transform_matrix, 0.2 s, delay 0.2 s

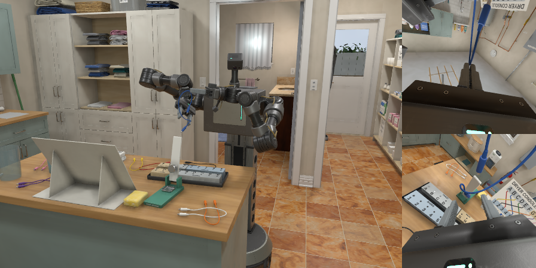R 555 -86 291, 80 36 -48, 60 -48 64, 54. L 569 -30 444, 60 -79 14, 79 61 0, 2. Base. Camera 1962 681 631, -87 -42 -25, -43 90 0
right matrix: 0.000 0.600 0.800 0.555 0.798 -0.482 0.361 -0.086 0.603 0.638 -0.479 0.291; gripper: 0.054
left matrix: 0.081 0.795 0.602 0.569 -0.109 0.607 -0.787 -0.030 -0.991 -0.002 0.136 0.444; gripper: 0.002
base: 0.000 0.000 0.000

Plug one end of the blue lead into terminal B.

right matrix: 0.009 0.455 0.890 0.587 0.804 -0.532 0.264 -0.065 0.594 0.714 -0.371 0.263
left matrix: 0.081 0.796 0.600 0.569 -0.111 0.605 -0.788 -0.029 -0.990 -0.003 0.138 0.444; gripper: 0.004
